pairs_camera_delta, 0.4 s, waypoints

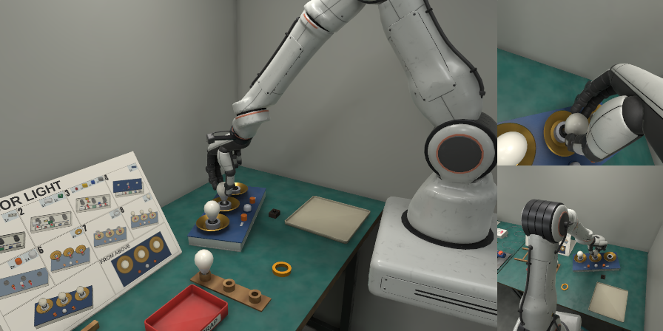R -79 64 1138, 1 93 38, -53 -32 79, 36, tips 20 36 177, 34 92 178, 9 95 178, -15 61 80, -31 59 72. Base. Camera 594, -1 -93 -37

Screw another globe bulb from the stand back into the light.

position x=+0 y=+1 z=+3 rotation rx=+0.2 ry=+13.9 rz=+5.6 grip=-15 thumb thumb_x=+1 thumb_y=+17 thumb_z=-4 index index_x=-1 index_y=-5 index_z=-1 middle middle_x=-1 middle_y=-8 middle_z=-3 ring ring_x=+0 ring_y=+0 ring_z=+0 little little_x=+1 little_y=-1 little_z=+0 | base forward=+0 left=+1 turn_left=+0.0
